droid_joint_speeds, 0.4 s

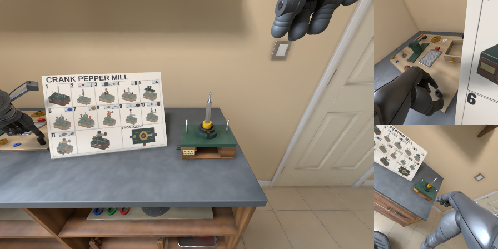R joints 169 27 -77 89 -61 115 -108, 303 -87 386, -3 0 -100, 100 0 -3, 96, tips 15 -12 123, 21 106 124, 4 106 125, -13 107 122, -28 104 102. L joints -36 124 43 64 86 -60 72, 648 573 67, 22 -13 -97, -49 -87 0, 16, tips 15 -26 124, 15 -69 126, 6 -43 74, -10 -40 66, -21 -39 59. Torso joints 134. Base. Head 0 17. Camera 214 2 369, 86 0 -52, 0 -100 0

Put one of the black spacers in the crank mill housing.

[0.00, 0.00, 0.00, 0.00, 0.00, 0.00, 0.00, 0.00, 0.000, 0.000, 0.000, 0.000, 0.000, 0.000, 0.000, 0.000, 0.000, 0.000, 0.000, 0.000, 0.000, 0.000, 0.000, -0.13, -0.04, -0.02, -0.05, 0.00, 0.15, -0.01, 0.84, 0.000, 0.000, 0.000, 0.000, 0.000, 0.000, 0.000, 0.000, 0.000, 0.000, 0.000, 0.000, 0.000, 0.000, 0.000, 0.000, 0.000, 0.000, 0.000, 0.00, 0.00]
